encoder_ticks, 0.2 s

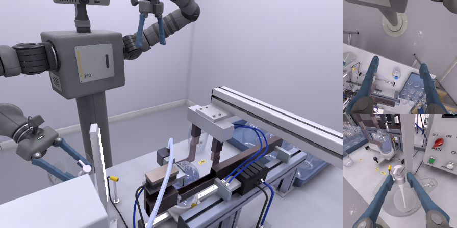R joints 93 88 -110 130 52 -28 -133, 527 -308 135, 75 39 -53, 47 -88 0, 42. L joints 130 43 -78 118 -95 137 -146, 299 162 420, 0 0 -100, 0 100 0, 124. Camera 1012 -470 564, -60 66 -45, 72 69 5
3108,3046,797,3525,2640,1733,537,42,3530,2542,1162,3392,965,3611,385,124

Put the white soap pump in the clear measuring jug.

3109,3046,797,3525,2641,1733,537,42,3530,2542,1162,3392,965,3611,385,124
